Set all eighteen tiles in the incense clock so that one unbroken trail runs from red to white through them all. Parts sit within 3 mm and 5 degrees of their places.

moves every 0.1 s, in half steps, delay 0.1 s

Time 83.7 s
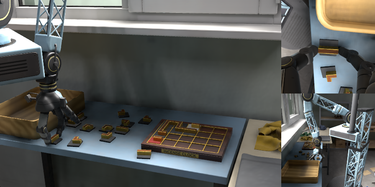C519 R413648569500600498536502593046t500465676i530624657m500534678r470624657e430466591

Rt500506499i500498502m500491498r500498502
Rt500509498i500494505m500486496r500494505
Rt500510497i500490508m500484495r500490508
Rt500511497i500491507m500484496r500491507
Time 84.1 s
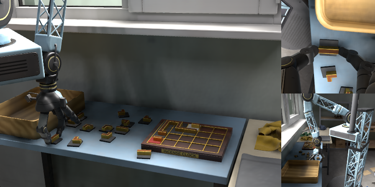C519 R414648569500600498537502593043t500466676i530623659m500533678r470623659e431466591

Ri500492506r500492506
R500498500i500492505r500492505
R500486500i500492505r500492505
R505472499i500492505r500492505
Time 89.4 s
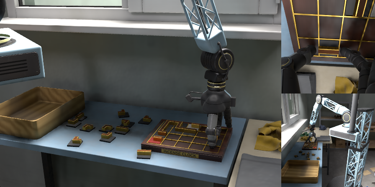C519 R560644546500600497537502593056t500460676i530616665m500539678r470616665e509473525

Ri500505496r500509492
Ri500505496r500505496
R500498500i500505495r500505496
R500486500
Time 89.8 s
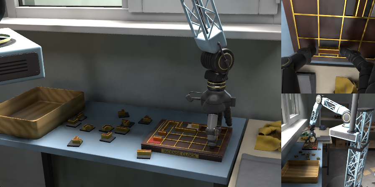C519 R560644546500600497537502593056t500460676i530620661m500539678r470621660e509473525

R497474498500496500500i500504496
R479470497500482500500
R456474492500464500500
R434480489502444501500
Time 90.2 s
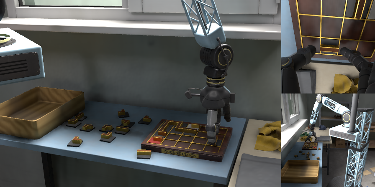C519 R558640546500600497531502595056t500460676i530620661m500539678r470623658e508469524

R418486486501432503500
R411492485499426502500i500505496
R410496487500426500500
R409498486500426500500
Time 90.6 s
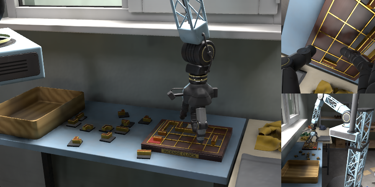C519 R542636543501600498485502599056t500460676i530621660m500539678r470623658e505460521

R410500484499426502500i500501499
R411504485499426502500
R413508486499426502500
R411512485500426500500
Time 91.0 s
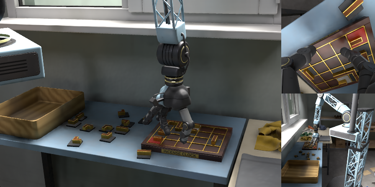C519 R522636540502600499434502575056t500460676i530625657m500539678r470623658e500455524

R413518486500428500500
R425520489498438499500
R441518491498450499500
R457512493498464499500
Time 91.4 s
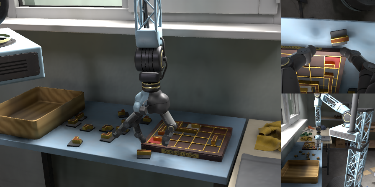C519 R505640537502600500405502532056t500460676i530625657m500539678r470623658e492455539

R474508494497478501500
R488504497499490502500
hold
R500500500500500500500
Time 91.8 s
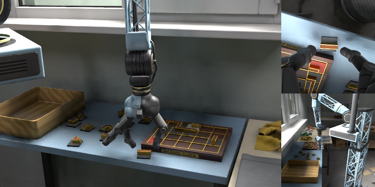C519 R498642536502600500401502513056t500460676i530625657m500539678r470623658e487458549

hold
R500500500
hold
R500510500
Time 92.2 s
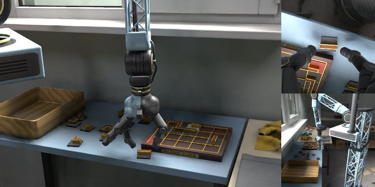C519 R498642536502600500401502513056t500460676i530625657m500539678r470623658e487458549

R498520503
R498526503
R499524502
R500518500
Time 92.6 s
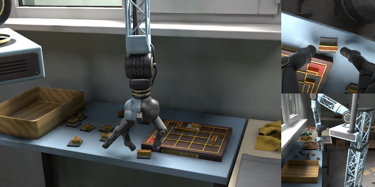C519 R498645537502600500401502513056t500460676i530625657m500539678r470623658e487461552

R499512502t500502500m500499500
Rt500505500m500495500
hold
Rt500505500
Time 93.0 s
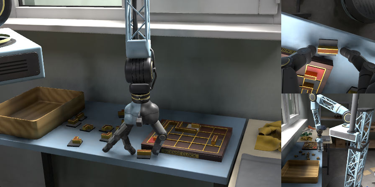C519 R498648537502600500401502513054t500461676i530625657m500538678r470623658e487465554

Rt500505500m500496500
Rt500505500m500496500
Rt500501500m500500501
Rt500503499i500498502m500494499r500500499
Rt500506498i500494505m500488497r500497503
